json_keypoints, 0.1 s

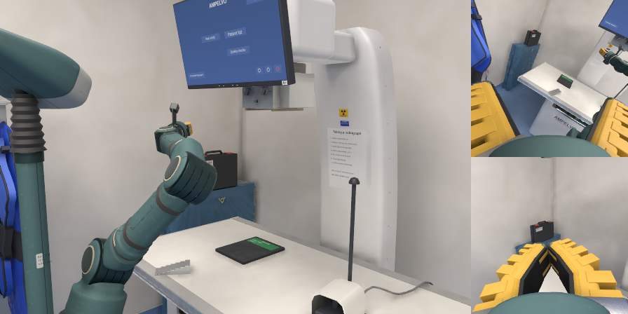R 255 -537 598, 69 -71 12, -72 -68 14, 0. L 388 308 587, 35 -94 -7, -90 -35 24, 87. Camera -894 184 689, 76 -63 -14, -64 -77 0
{"right": {"points": [172.1, -451.1, 583.2, 262.3, -529.8, 596.2, 247.8, -543.4, 598.9]}, "left": {"points": [346.2, 420.1, 595.5, 339.4, 289.0, 600.1, 436.1, 326.7, 574.3]}}

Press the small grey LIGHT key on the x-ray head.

{"right": {"points": [160.1, -465.2, 581.3, 237.6, -554.0, 606.0, 221.2, -565.1, 609.0]}, "left": {"points": [346.2, 419.9, 595.6, 339.5, 288.8, 600.1, 436.2, 326.6, 574.3]}}
